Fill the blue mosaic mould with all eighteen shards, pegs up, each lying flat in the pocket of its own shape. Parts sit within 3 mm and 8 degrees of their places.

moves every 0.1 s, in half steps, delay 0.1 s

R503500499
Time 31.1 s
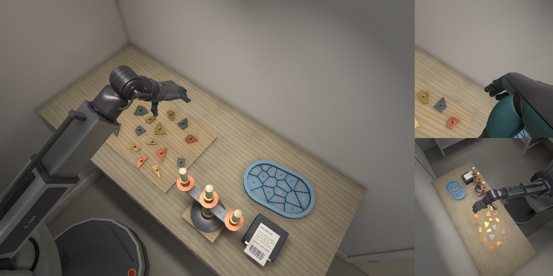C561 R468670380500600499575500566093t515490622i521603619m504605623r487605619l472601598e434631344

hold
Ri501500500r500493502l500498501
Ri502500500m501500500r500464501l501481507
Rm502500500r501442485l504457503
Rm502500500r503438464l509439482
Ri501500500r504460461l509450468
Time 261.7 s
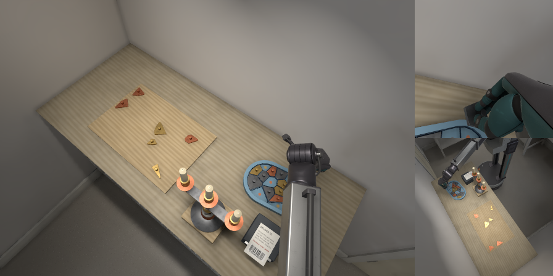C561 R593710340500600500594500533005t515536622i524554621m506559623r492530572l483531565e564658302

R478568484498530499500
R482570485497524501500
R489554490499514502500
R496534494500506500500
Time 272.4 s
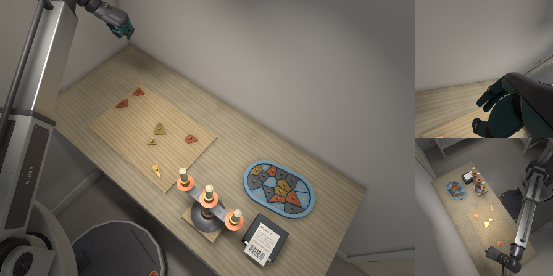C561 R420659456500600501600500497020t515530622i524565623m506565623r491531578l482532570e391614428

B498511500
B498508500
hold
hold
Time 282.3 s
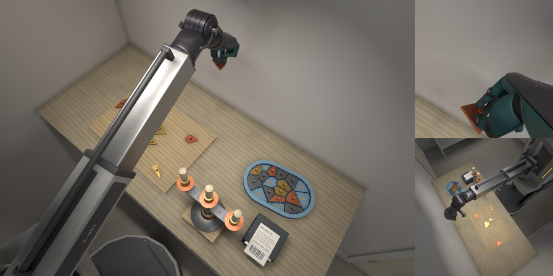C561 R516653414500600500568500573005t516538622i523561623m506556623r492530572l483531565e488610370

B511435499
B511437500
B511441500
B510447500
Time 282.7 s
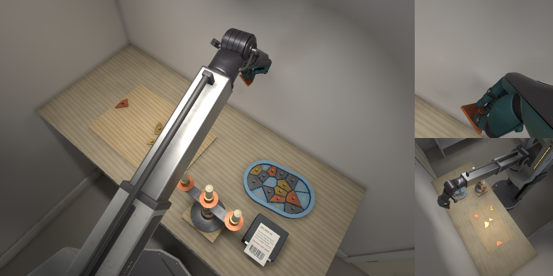C561 R539653396500600500568500573005t516538622i523561623m506556623r492530572l483531565e510610352

B509453500
B507460500
B505468500
B504478500
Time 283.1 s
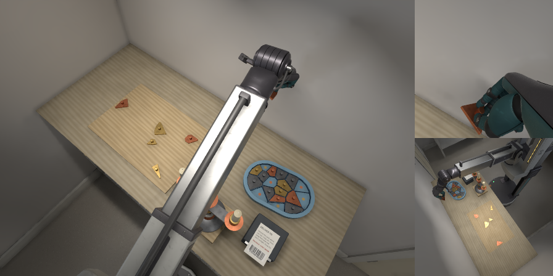C561 R556654382500600500568500573005t516538622i523561623m506556623r492530572l483531565e527610339

B503487500
hold
hold
hold
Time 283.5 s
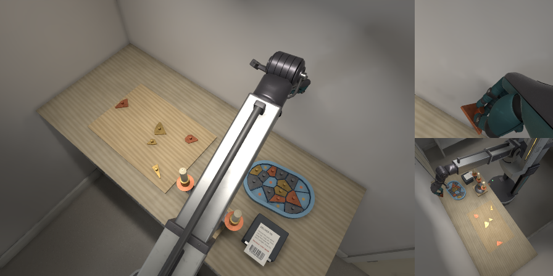C561 R561654378499600500568500573005t516538622i523561623m506556623r492530572l483531565e533610335

hold
Rt499504499i500499500
hold
hold
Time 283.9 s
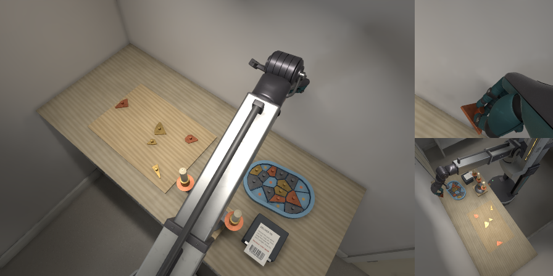C561 R561654378500600500568500573005t516538622i523561623m506556623r492530572l483531565e532610335

R511500493500496500500
R521498484500488500500
R533498471500480500500
R546500461500472500500
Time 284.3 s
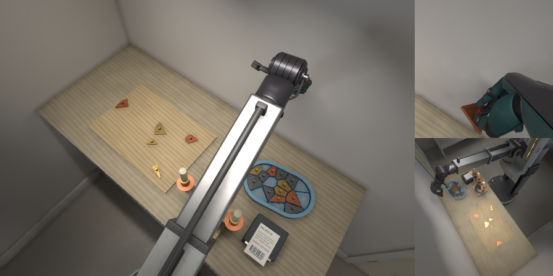C561 R562654378500600500566500575005t516538622i523561623m506556623r492530572l483531565e535610333

R552500448500466500500
R552500442500464500500
R547500438500464500500
R545502433500464500500
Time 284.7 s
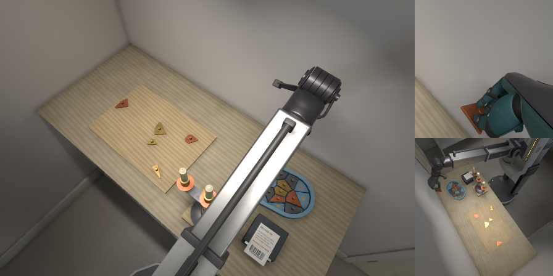C561 R572654368500600500548500588005t516538622i523561623m506556623r492530572l483531565e549610322

R542504428500464500500
R542508424499464502500
R542520424499464502500
R541534425499466502500
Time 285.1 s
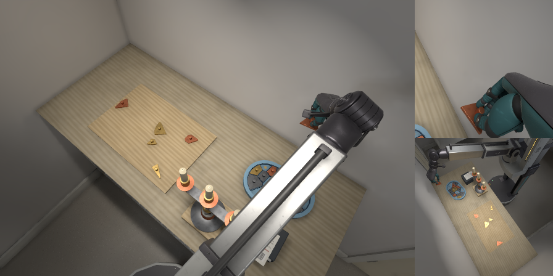C561 R581654354501600500521500598005t516538622i523561623m506556623r492530572l483531565e564611307

R540556434500470500500
R538578448500476500500
R532592464497482501500
R527598478497488501500
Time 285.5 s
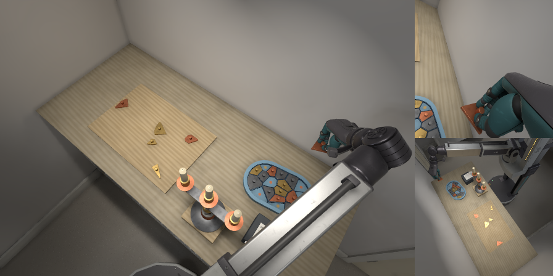C561 R591667337500600501494499600005t516538622i523561623m506556623r492530572l483531565e576622295

R522600485500492500500
R519602488500494500500
R515604486500494500500
R512604485500494500500
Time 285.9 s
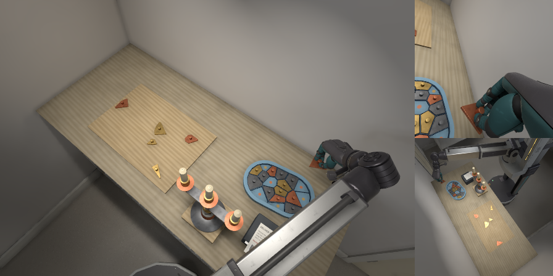C561 R595689333499600500487500599005t516538622i523561623m506556623r492530572l483531565e583641292

R508602484500494500500
R508600484500494500500
R505598485498494499500
R502592488
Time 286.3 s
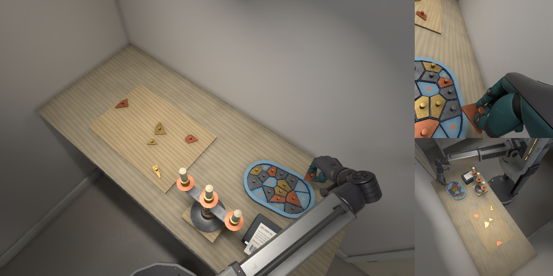C561 R597712330499600500482499598005t516538622i523561623m506556623r492530572l483531565e586662289

R501566492501498498500
R501536496
R500516500
R500508500
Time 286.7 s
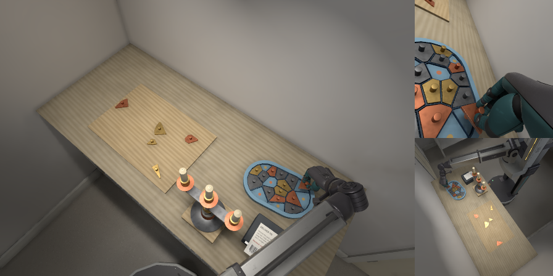C561 R598727328500600500480500598005t516538622i523561623m506556623r492530572l483531565e586675288

hold
hold
hold
R500502500
R497506501500502500500
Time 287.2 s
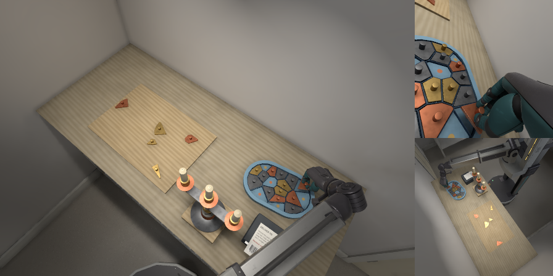C561 R598728328500600500480500598005t516538622i523561623m506556623r492530572l483531565e586676288

R496508501
R496510501500502500500
R499510502
R500510500
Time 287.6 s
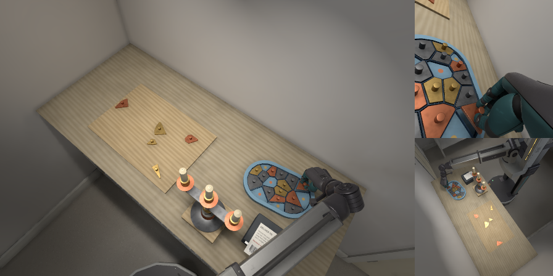C561 R597730329500600500481500598005t516538622i523561623m506556623r492530572l483531565e585677288

R501510498
R501510498
R502510501
R502510501
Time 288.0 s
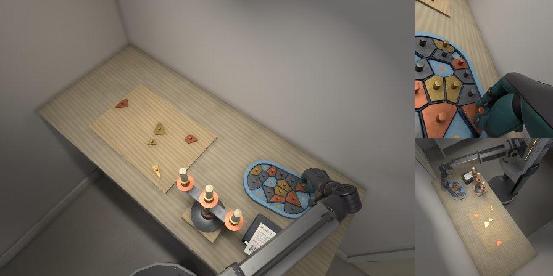C561 R597733329500600500481500598005t516538622i523561623m506556623r492530572l483531565e585679288

R500512500
R500512500
hold
hold
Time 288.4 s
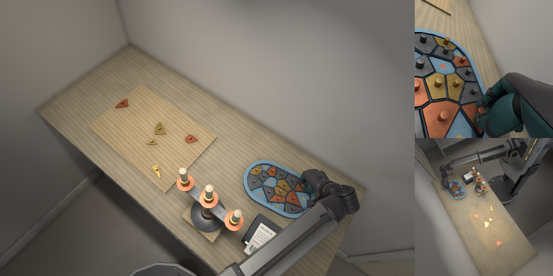C561 R597735329500600500481500598005t515538622i523561623m506556623r492530572l483531565e585681288

Ri500499500m500499500
Rt500501500r500500499
Rt500499500i500501500m500501500r500500501l500500501
Rr499500500l499500500
Rt500499500m500501500r500500499l501500500
Rt500499500i500502500m500502500r500500499l501500500
Rt500497500i500503500m500504500l501500500
Rt500493500i500506500m500509500r500500501l500500502
Ri500504500m500507500r500501503
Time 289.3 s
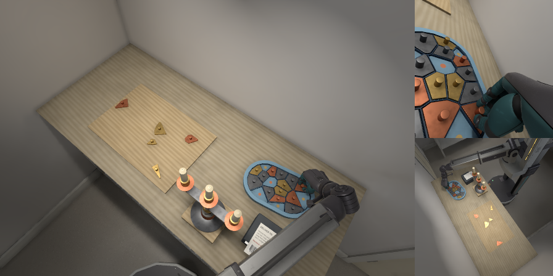C561 R597735329500600500481500598010t515536622i523564623m506558623r492530573l483531565e585682288

Ri500502500l500501505
Ri500499500r499501503l500502504
Ri500498500r499500502l500501502
Rr500500502l500501502
R503486499r500500501
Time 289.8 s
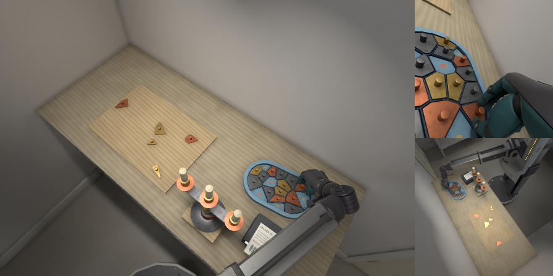C561 R597735329500600500481500598021t515530622i523566623m506565623r491531577l482532569e585682288

R503468499499502502500
R502440501
R502412501
R502396501
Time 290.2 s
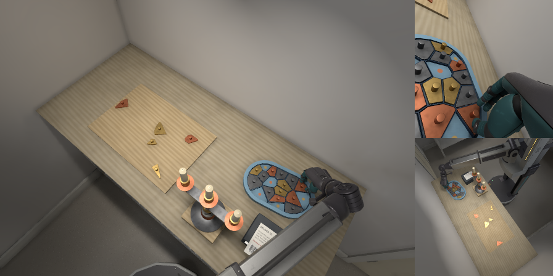C561 R597731329499600500482500598020t515530622i523565623m506565623r491531578l482532570e585675288

R503394499
R501392498500502500500
R499392497
R495392496
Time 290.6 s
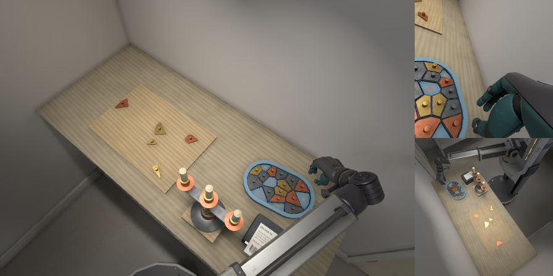C561 R597705329500600500483500599020t515530622i523565623m506565623r491531578l482532570e585655288

R493392495
R489392494500502500500
R487392495499504502500
R481396500499506502500
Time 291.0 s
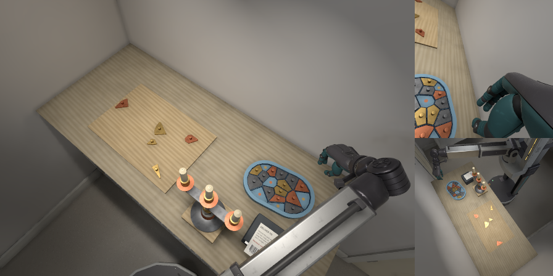C561 R595680328500600500484500599020t515530622i523565623m506565623r491531578l482532570e583634287

R478398509500508500500
R472410532500516500500
R466424556499526502500
R463450574500532500500
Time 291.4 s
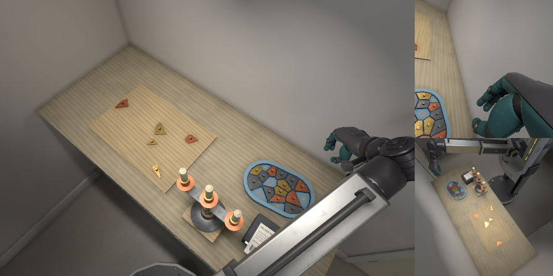C561 R590658331500600500492500600020t515530622i523565623m506565623r491531578l482532570e577614290

R464472585502536501500
R465486587502538501500
R464494583501536498500
R460498577501536498500
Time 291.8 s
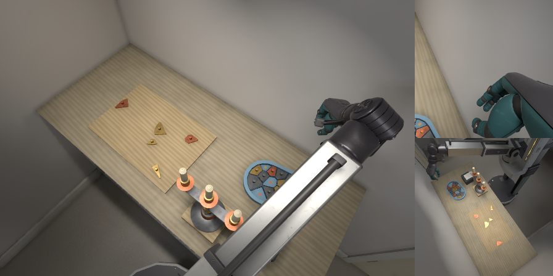C561 R582650348499600500519501598020t515530622i523565623m506565623r491531578l482532570e563607304

R457500574502538501500
R453500568502538501500
R450500563501536498500
R448500558501536498500
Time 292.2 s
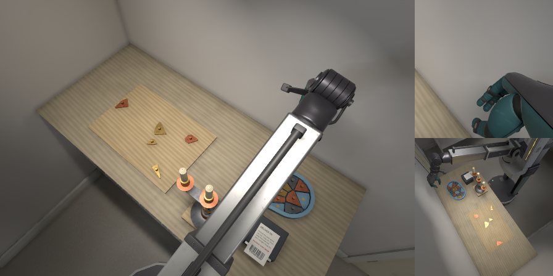C561 R572650365499600500546501589020t515530622i523565623m506565623r491531578l482532570e548607320

R443500552500536500500
R439500546500536500500
R437500541500538500500
R432500536500538500500
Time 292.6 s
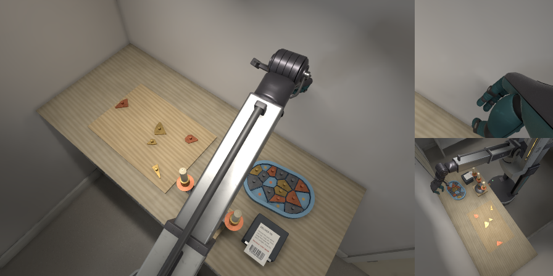C561 R559650377500600500569501573020t515530622i523565623m506565623r491531578l482532570e531607333

R428500530500536500500
R424500524500536500500
R423500520500536500500
R418500516500538500500
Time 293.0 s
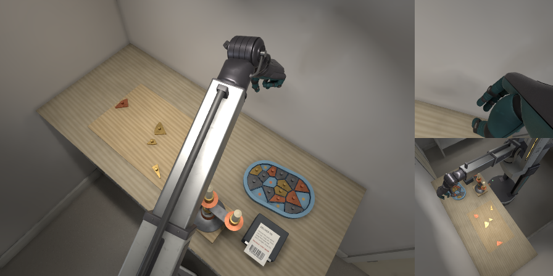C561 R542650383500600500587500550020t515530622i523565623m506565623r491531578l482532570e511607344

R414500510499538502500
R409500504499536502500
R406500501499536502500
R403502498497536501500
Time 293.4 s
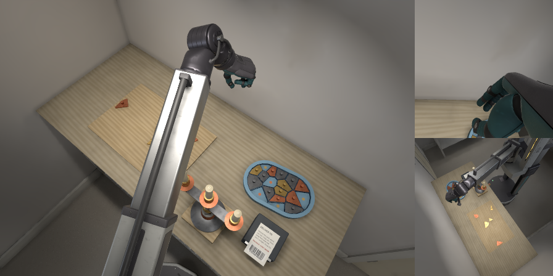C561 R523650386500600501597500523020t515530622i523565623m506565623r491531578l482532570e491607352

R400506495497536501500
R399518492499536502500
R401530491499536502500
R417554496497532501500
